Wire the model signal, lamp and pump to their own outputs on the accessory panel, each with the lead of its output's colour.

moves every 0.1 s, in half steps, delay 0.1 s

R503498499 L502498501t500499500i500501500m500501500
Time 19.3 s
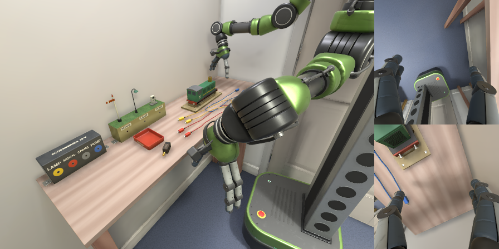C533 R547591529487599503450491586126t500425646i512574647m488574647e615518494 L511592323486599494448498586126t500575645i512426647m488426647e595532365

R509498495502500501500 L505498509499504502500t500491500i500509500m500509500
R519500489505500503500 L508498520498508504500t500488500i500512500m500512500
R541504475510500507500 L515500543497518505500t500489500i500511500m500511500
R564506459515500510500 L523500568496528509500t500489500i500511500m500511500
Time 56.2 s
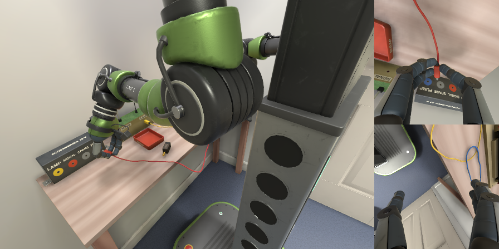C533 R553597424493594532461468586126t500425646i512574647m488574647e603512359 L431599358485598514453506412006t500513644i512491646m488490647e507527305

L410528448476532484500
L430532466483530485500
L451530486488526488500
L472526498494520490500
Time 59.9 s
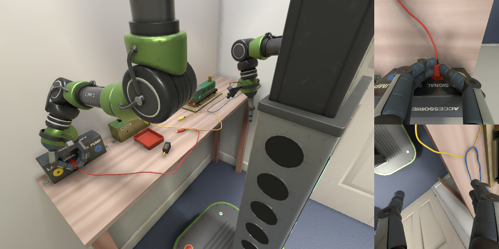C533 R553597424492594532461467586126t500425646i512574647m488574647e603512359 L403606356501600499430500428005t500513644i512491646m488489647e487532326

Lt500481491
Lm500518492
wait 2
L492498507t500484492i500514493m500515492
L499500502t500494497i500503497m500505496
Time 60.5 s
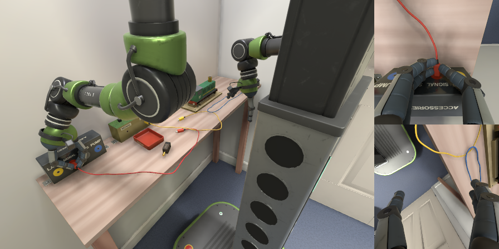C533 R553597424492594532461467586126t500425646i512574647m488574647e603512359 L403606356501600499430500428005t500512644i512492646m488489647e486532327

L502500501t500506501i500491500m500494499
L502498501t500510502i500487501m500490500
L503492499502496505500t500510502i500487501m500489500
L509484495504492506500i500491501m500493501
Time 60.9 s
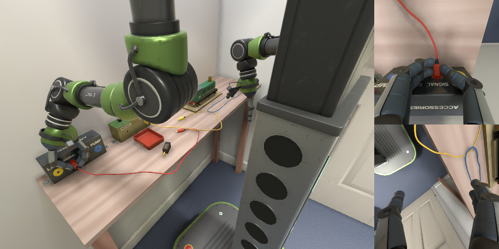C533 R553597424493594532461468586126t500425646i512574647m488574647e603512359 L403606356500600500430500428015t500517644i512485646m488485646e488532326

L521472497506484512500t500502500i500497500m500497500
L535464501510476516500
L563466512515470516500i500501500
L586474524517468515500
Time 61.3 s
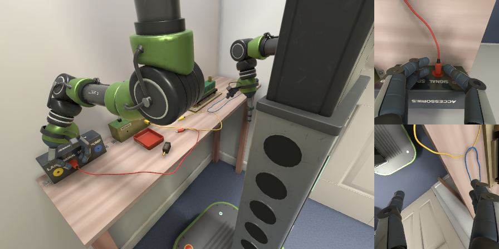C533 R553597425493594532461468586126t500425646i512574647m488574647e603512359 L406602356495600502436498424028t500523645i512478646m488478647e492532323

L609482537520468514500
L622488545523470513500
L627492550524470509500
L629494550525470508500
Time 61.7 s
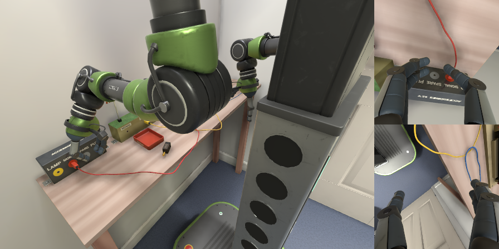C533 R553597424493594532461468586126t500425646i512574647m488574647e603512359 L421599361485598511450502413027t500523645i512478646m488478646e501530313

L623496548527470504500
L616496544527468500500
L604494538526466492500
L594492536524464487500
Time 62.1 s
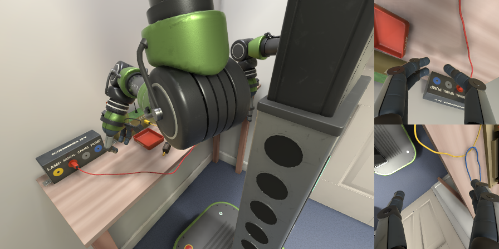C533 R553597424493594532461468586126t500425646i512574647m488574647e603512359 L441598369478595521465513407027t500523645i512478646m488478646e501527300

L586494532522464482500
L584494533524462478500
L582494533523462475500
L582492533523462475500
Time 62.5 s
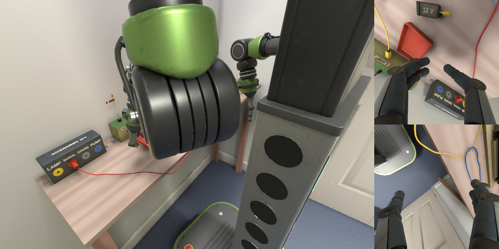C533 R553597424493594532461468586126t500425646i512574647m488574647e603512359 L455597375479593529486527405027t500523645i512478646m488478646e497526295

L579492533521462475500
L579494533521464475500
L579494533519464474500
L579496538517464473500
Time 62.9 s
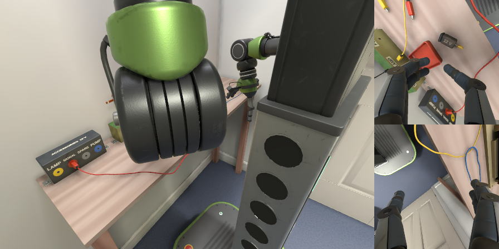C533 R553597424493594532461468586126t500425646i512574647m488574647e603512359 L468595380484592537510539408027t500523645i512478646m488478646e494526293

L573502551510464474500
L566510565501466474500
L560522584490466475500
L553532598481468475500
